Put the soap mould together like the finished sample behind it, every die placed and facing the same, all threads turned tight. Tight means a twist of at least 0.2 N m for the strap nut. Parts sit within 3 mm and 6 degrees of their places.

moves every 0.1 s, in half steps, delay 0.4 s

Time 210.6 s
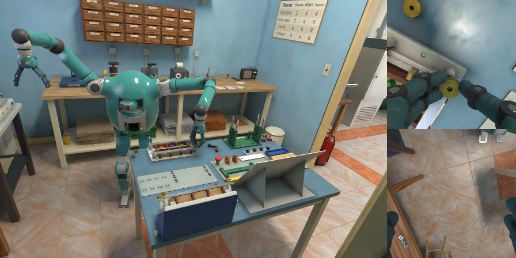C527 R295605538500600499599500517126t500425646i512574647m488574647e294567611 L521689557500600500558500419015t500517645i512487646m488483647e536606626

L497500499499616498500
L497500499500616500500
L497500499500614500500
L498500501499614498500e497494497
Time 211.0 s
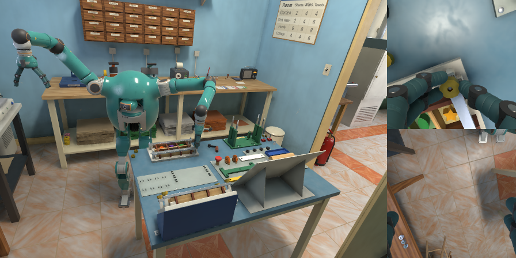C527 R295605538500600499599500517126t500425646i512574647m488574647e294566611 L521689556499600500485500401015t500517645i512487646m488483647e536607626

L498500501499616498500
L498500501499616498500
L498500501500616500500
L499500503502616499500
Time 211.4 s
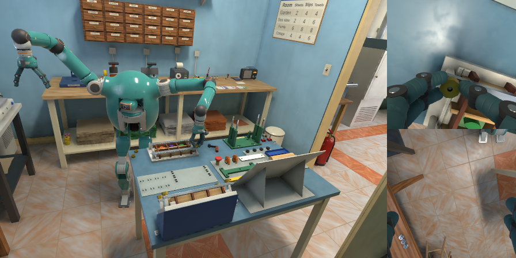C527 R295605538500600499599500517126t500425646i512574647m488574647e294566611 L521689556500600500410500457015t500517645i512487646m488483647e535607625

L499500503499616498500t500488495i500507497m500510496
L501500502499614498500
L501500502500614500500t500491496i500505498m500508497e498494501
L501500502500616500500t500497499i500502499m500503499
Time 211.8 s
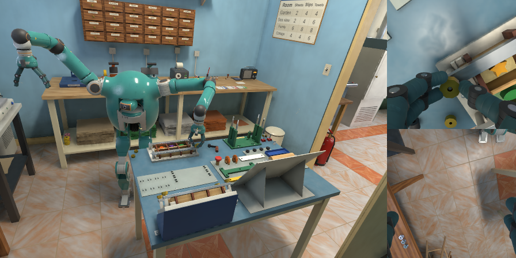C527 R295605538500600499599500517126t500425646i512574647m488574647e294567611 L520689557500600501409500542015t500517645i512487646m488483647e536607625

L501500502499608498500t500501500i500499500m500499500
L500500500499568498500t500502500i500498500m500498500
L500500500500516500500t500503500i500497500m500496500
L499500498501454502500t500504500i500496500m500496500
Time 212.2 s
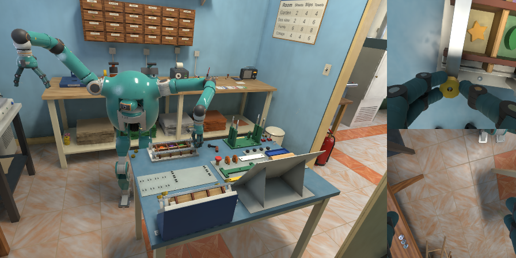C527 R295605538500600499599500517126t500425646i512574647m488574647e294567611 L520689557500600500474500597016t500518645i512487646m488483646e536607626

L499500498501408502500t500506500i500491500m500494500
L499500498500388500500m500497500
L501500497500386500500t500502500m500498500
L501500497501386502500e496492495
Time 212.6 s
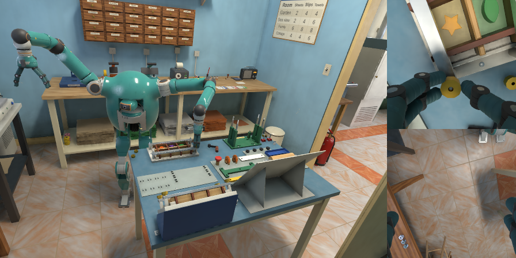C527 R295605538500600499599500517126t500425646i512574647m488574647e294567611 L520689557500600500488500599022t500521646i512484646m488480647e536607626

L501500497501384502500
L501498496500384500500
L502502499500384500500
L502500499498384501500
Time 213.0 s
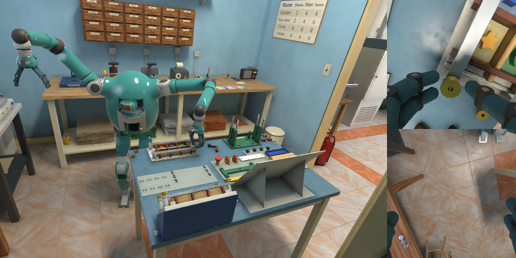C527 R295605538500600499599500517126t500425646i512574647m488574647e294567611 L520689557500600500424500565031t500525646i512477646m488476647e536608626

L502500499498386501500
L503500501501386502500
L503500501501384502500e498492501
L503500501500384500500
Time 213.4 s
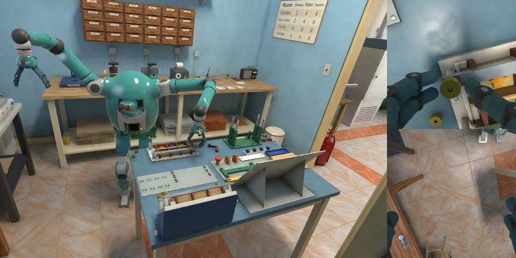C527 R295605538500600499599500517126t500425646i512574647m488574647e294567611 L520689556500600501401500483031t500525646i512476646m488476647e535607625

L503500501500386500500
L503502503501386502500
L501500502500384500500
L501500502500384500500
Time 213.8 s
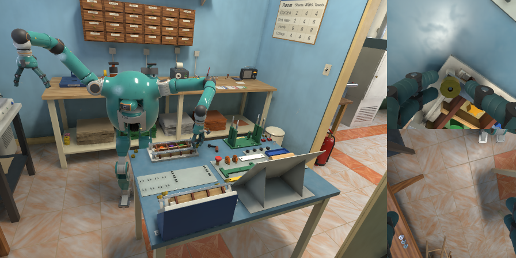C527 R295605538500600499599500517126t500425646i512574647m488574647e294567611 L521689556500600500460500408031t500525646i512476646m488476647e535606625

L499500503500384500500
L499500503499384503500e499494503
L499500503499386503500
L499498503500386500500
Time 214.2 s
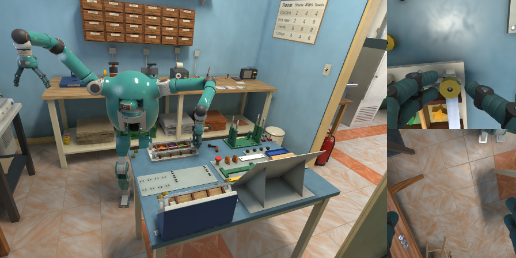C527 R295605538500600499599500517126t500425646i512574647m488574647e294567611 L521689557500600500544500410031t500525646i512476646m488476647e536607626

L499500503500384500500
L498500501501384502500
L498500501501384502500t500495500i500504500m500504500e497492497
L498500501500384500500m500505500
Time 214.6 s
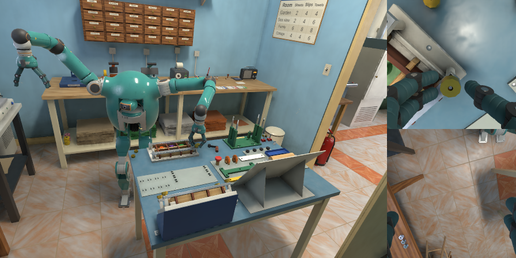C527 R295605538500600499599500517126t500425646i512574647m488574647e294567611 L521689557500600499594500466031t500525646i512476646m488476647e536606627

L497498499500394500500t500495500i500504500m500505500
L498500501500434500500t500495500i500504500m500505500
L500502500498476501500t500495500i500504500m500505500
Lt500499500i500504500m500505500
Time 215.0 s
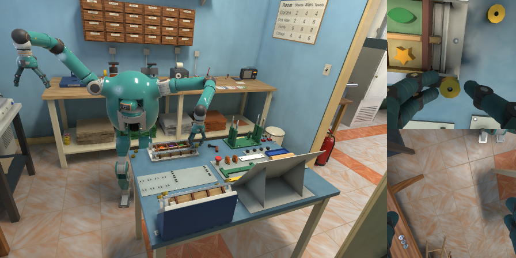C527 R295605538500600499599500517126t500425646i512574647m488574647e294567611 L521689557500600500586500551028t500523646i512478646m488478647e535606626

Li500504500m500500499
L497500499502508499500i500505500m500500499
L500500500502548499500t500498499i500499500m500502499
L503500501500592500500t500491497i500503498m500507498
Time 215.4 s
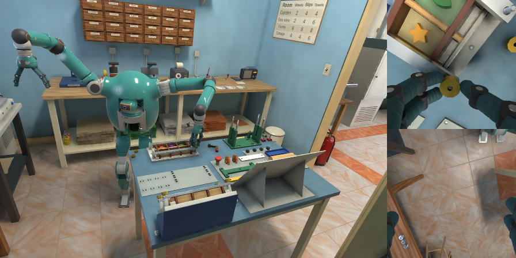C527 R295605538500600499599500517126t500425646i512574647m488574647e294567611 L521689557501600499559500581019t500518646i512483646m488482647e535605626

L503500501500612500500t500485495i500508497m500512497
L502500499500616500500t500482492i500512495m500516495
L502500499500616500500t500485494i500509497m500514496e499498498
L502500499499614498500t500488495i500506498m500511496
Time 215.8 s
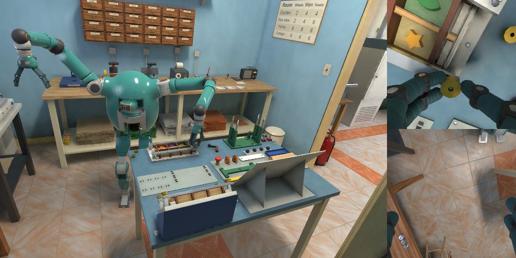C527 R295605538500600499599500517126t500425646i512574647m488574647e294567611 L521689557500600500577500563019t500519646i512485647m488482646e535606626

L501500497499614498500
L501500497501616497500m500512496
L501500497501616497500
L501500497500616500500e497494499
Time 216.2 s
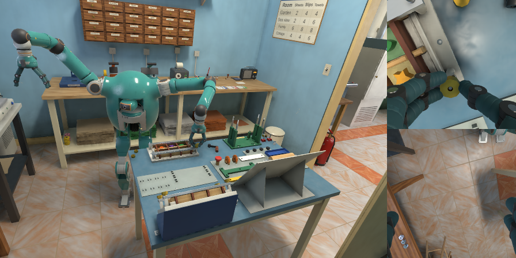C527 R295605538500600499599500517126t500425646i512574647m488574647e294566611 L521689557500600499596500471015t500517645i512486646m488483647e536606627

L501500497500616500500
L499500498499616498500i500507498
L499500498499616498500i500506498
L499500498499616498500
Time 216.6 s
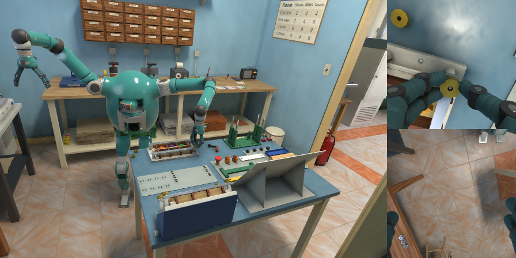C527 R295605538500600499599500517126t500425646i512574647m488574647e294567611 L521689557499600500539500408015t500517645i512486646m488483647e535606626

L499500498500616500500
L499500498500614500500i500507497
L497500499499614498500t500486494i500508497m500514495e499498496
L497500499499616498500t500488495i500507497m500512495
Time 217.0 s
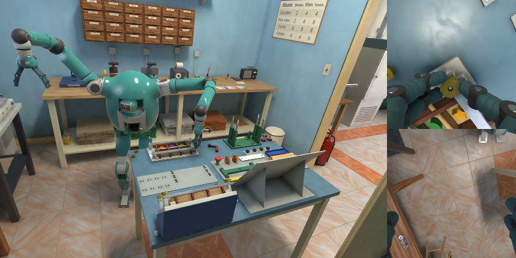C527 R295605538500600499599500517126t500425646i512574647m488574647e294567611 L521689556500600500454500411015t500517645i512486646m488483647e536607625

L497500499500616500500t500486494i500508497m500514495
L498500501500616500500t500488495i500507498m500512496
L498500501500616500500t500486494i500508497m500513495
L498500501500616500500t500484494i500509497m500515495e499494503
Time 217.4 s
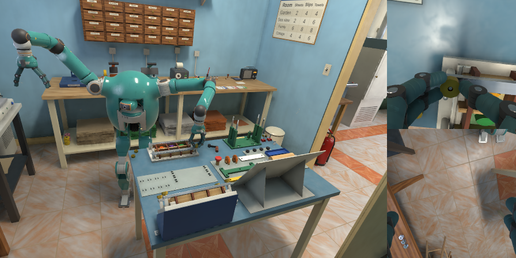C527 R295605538500600499599500517126t500425646i512574647m488574647e294566611 L520689556500600501402501478015t500517645i512486646m488483647e536607625

L498500501500616500500t500488496i500506498m500512496
L498500501500614500500t500491496i500505498m500509497
L501500502500614500500t500497499i500502499m500503499
L501500502500608500500t500501500i500499500m500499500
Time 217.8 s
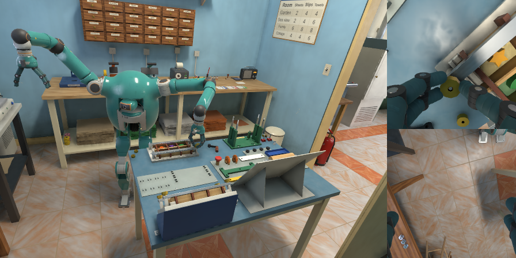C527 R295605538500600499599500517126t500425646i512574647m488574647e294566611 L520689557500600501421500561015t500517645i512486646m488483647e536607625

L499500503500568500500t500502500i500498500m500498500
L500500500500516500500t500503500i500497500m500497500
L501500497500458500500t500504500i500496500m500496500
L499500498500412500500t500506500i500493501m500495500
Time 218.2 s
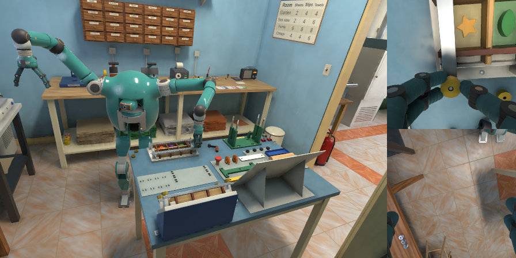C527 R295605538500600499599500517126t500425646i512574647m488574647e294566611 L520689557500600500493500600017t500519646i512486646m488483647e536608626

L499500498500394500500t500504500e496492495
L499502498501392502500i500495501
L501500497501392502500i500497500
L502500499500390500500
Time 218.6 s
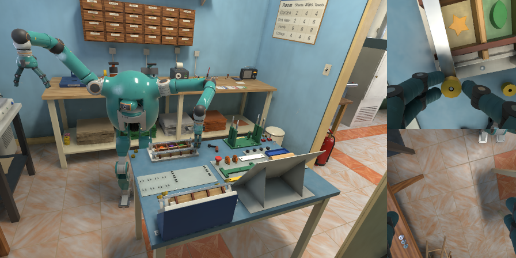C527 R295605538500600499599500517126t500425646i512574647m488574647e294566611 L520689557500600500470500595026t500523646i512482646m488479647e536608626

L501500497500390500500
L501500497500392500500
L502500499500392500500
L502500499498390501500e498494501
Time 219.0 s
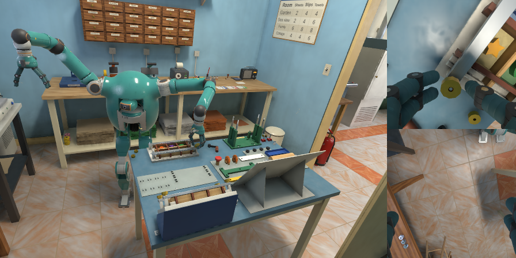C527 R295605538500600499599500517126t500425646i512574647m488574647e294567611 L520689556500600501415500552031t500525646i512477647m488476647e536607625

L503500501498390501500
L503498501501392502500
L503500501501392502500
L503500501500392500500
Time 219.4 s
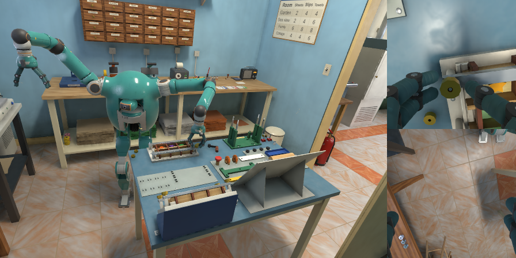C527 R295605538500600499599500517126t500425646i512574647m488574647e294567611 L521689556500600501404500472032t500525646i512477647m488476647e536608625

L503500501500390500500e499492503
L501500502500390500500
L501500502500392500500
L501502504501392502500
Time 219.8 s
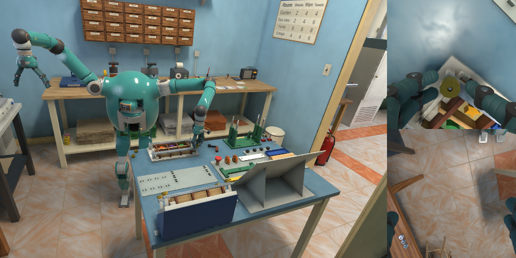C527 R295605538500600499599500517126t500425646i512574647m488574647e294567611 L521689556500600500465500406032t500525646i512477647m488476647e536607626

L501500502499390503500
L499500503500390500500t500495500i500504500m500505500
L499500503500392500500t500494500i500505500m500506500
L498500501500400500500i500505500e498492501
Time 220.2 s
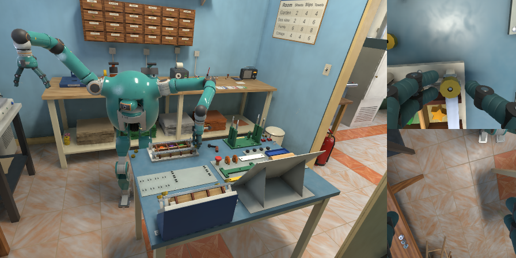C527 R295605538500600499599500517126t500425646i512574647m488574647e294567611 L521689557500600500545500411032t500525646i512477647m488476647e536606626

L498500501500436500500t500494500i500505500m500506500
Lt500494500i500505500m500506500
Lt500499500i500505500m500506500
Lt500500499i500505500m500501499
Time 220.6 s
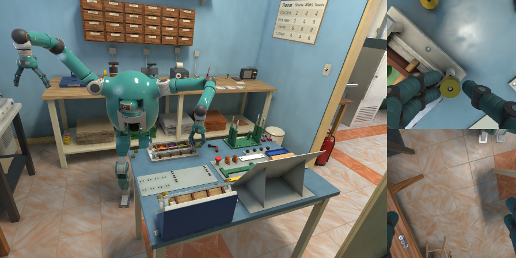C527 R295605538500600499599500517126t500425646i512574647m488574647e294567611 L521689557500600500593500462024t500521646i512480647m488480647e536607626

L500500500500508500500t500492497i500504499m500506498
L502500499500548500500t500481492i500510495m500513494
L504500499500592500500t500471486i500518492m500521491
L501500497500612500500t500468483i500521490m500525489
